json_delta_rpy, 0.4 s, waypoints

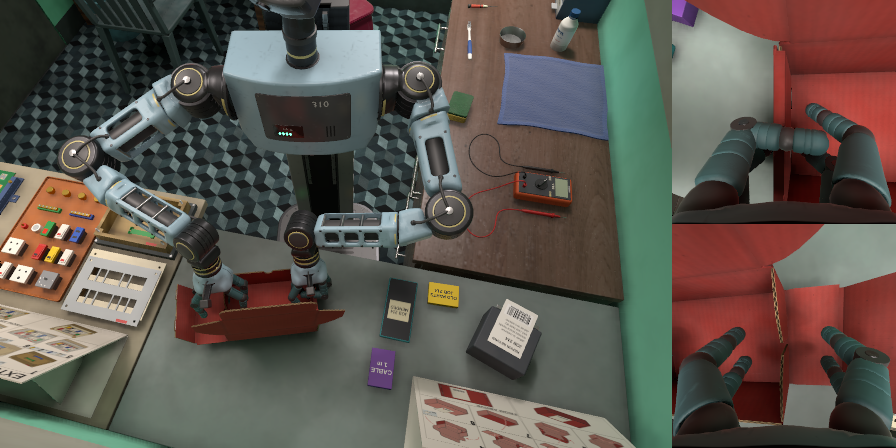R 454 -197 876, 31 5 -95, 12 -99 -1, 79, tips 19 -48 131, 19 47 132, -19 51 131, -19 -46 131. L 425 12 837, 41 7 -91, 16 -99 -1, 0, tips 18 30 131, 19 21 82, -19 -8 127, -19 12 128. Base. Camera 749 104 1834, -47 -4 -88, -3 100 -3

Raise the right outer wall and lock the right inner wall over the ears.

{"right": {"position": {"x": 49.6, "y": -54.3, "z": 68.6}, "rotation": {"roll": 29.4, "pitch": 13.2, "yaw": -4.1}, "grip": 0.78, "thumb": {"thumb_x": 0.1, "thumb_y": -3.3, "thumb_z": -0.5}, "index": {"index_x": 0.0, "index_y": 5.0, "index_z": -0.6}, "middle": {"middle_x": 0.0, "middle_y": 1.0, "middle_z": 0.0}, "ring": {"ring_x": 0.0, "ring_y": -5.2, "ring_z": -0.7}}, "left": {"position": {"x": 4.2, "y": 6.5, "z": -1.1}, "rotation": {"roll": -0.6, "pitch": 0.3, "yaw": -0.1}, "thumb": {"thumb_x": 0.0, "thumb_y": -0.2, "thumb_z": 0.0}, "index": {"index_x": 0.0, "index_y": -4.2, "index_z": 11.9}, "middle": {"middle_x": 0.0, "middle_y": 16.1, "middle_z": -9.0}, "ring": {"ring_x": 0.0, "ring_y": -13.5, "ring_z": -6.4}}, "base": {"forward": 0.1, "left": 0.0, "turn_left": 0.0}}
